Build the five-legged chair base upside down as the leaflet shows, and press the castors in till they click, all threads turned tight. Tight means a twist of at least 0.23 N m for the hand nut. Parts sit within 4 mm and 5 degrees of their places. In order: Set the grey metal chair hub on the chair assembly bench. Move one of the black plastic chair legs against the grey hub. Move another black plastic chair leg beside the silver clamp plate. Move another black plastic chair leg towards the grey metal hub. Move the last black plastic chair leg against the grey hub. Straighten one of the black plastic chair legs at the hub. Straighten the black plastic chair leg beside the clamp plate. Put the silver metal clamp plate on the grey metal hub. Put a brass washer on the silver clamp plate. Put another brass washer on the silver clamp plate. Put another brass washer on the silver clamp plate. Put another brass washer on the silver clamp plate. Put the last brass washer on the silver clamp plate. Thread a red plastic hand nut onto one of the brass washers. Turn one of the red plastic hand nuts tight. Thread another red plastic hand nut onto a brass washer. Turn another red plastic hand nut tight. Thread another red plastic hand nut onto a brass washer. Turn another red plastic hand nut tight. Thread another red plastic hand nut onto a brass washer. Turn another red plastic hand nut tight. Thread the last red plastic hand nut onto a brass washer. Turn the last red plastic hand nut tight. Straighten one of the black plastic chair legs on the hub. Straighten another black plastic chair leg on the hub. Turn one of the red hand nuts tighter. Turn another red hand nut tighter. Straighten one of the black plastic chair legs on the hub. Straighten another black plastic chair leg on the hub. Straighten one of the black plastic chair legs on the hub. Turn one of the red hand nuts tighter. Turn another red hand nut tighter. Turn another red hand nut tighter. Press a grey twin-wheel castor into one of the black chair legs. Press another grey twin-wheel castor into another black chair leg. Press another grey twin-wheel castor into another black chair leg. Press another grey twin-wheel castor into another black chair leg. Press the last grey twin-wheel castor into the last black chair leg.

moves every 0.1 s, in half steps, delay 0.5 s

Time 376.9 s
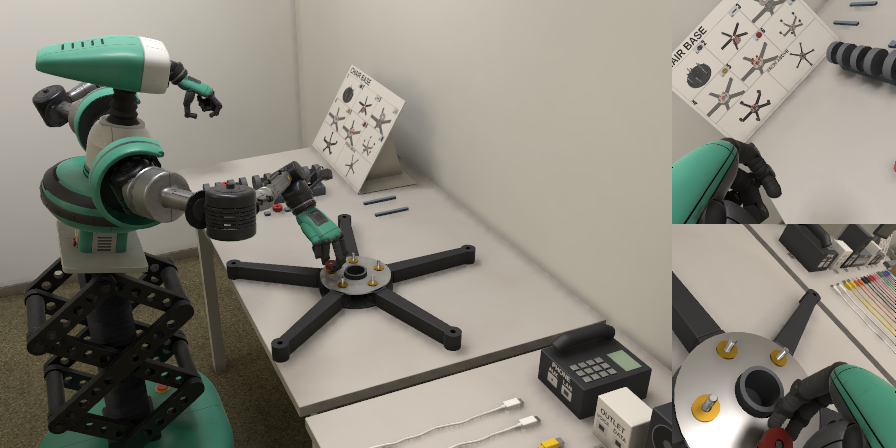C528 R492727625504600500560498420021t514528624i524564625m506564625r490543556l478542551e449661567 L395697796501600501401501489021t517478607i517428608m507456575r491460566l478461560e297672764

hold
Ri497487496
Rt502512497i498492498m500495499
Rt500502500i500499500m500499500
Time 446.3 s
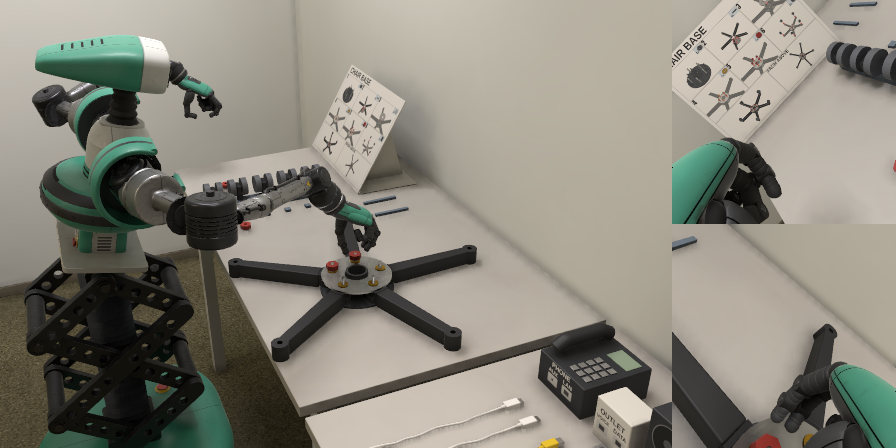C528 R507723637499600499590501544036t515522625i524572625m507572625r490540566l479539559e440661557 L395697795501600500401501489021t517478607i517428608m507456575r491460566l478461560e297672764

R502502499501404502500
R500502500501394502500
R500504500501386502500
R500504500501384502500e566500593
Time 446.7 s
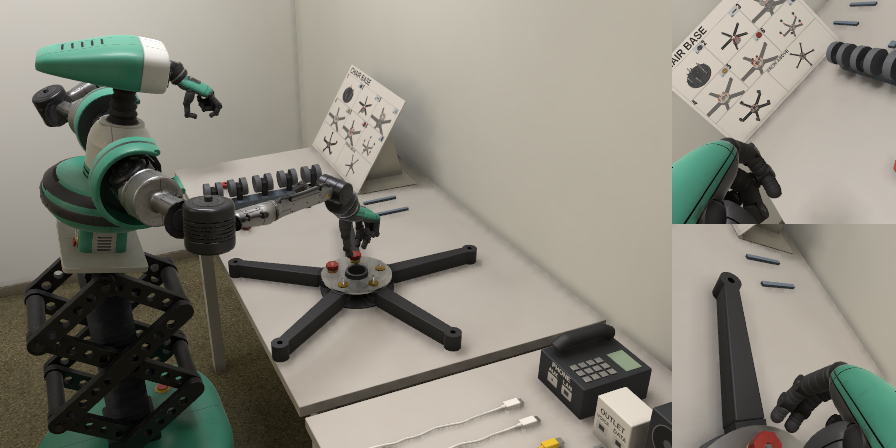C528 R507724637500600499548501588036t515522625i524572625m507572625r490540566l479539559e439663556 L395697795501600500401501489021t517478607i517428608m507456575r491460566l478461560e297672764

R499504503499384503500
R500504500498382501500
R500506500498382501500e541502604
R500506500498382501500
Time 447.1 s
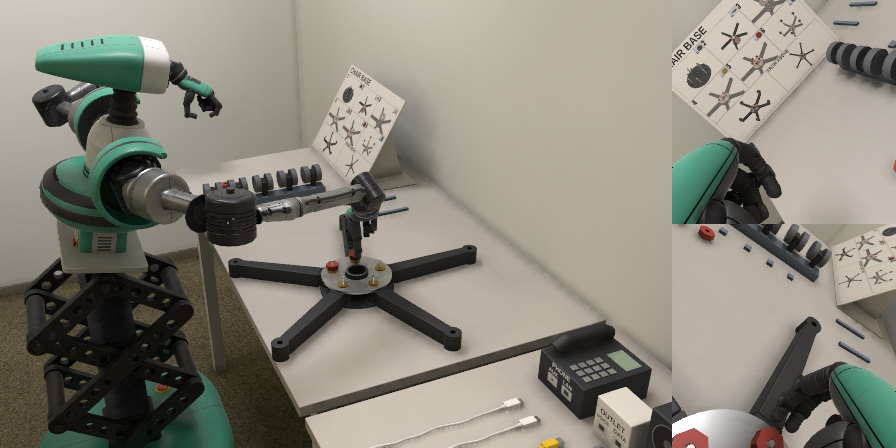C528 R507724636500600499478501597036t515522625i524572625m507572625r490540566l479539559e447663564 L395697795501600501401501489021t517478607i517428608m507456575r491460566l478461560e297672764

R500504500496384500500
R499508498496384500500e511490558
R500506500497390499500e505482537
R500504500497430499500
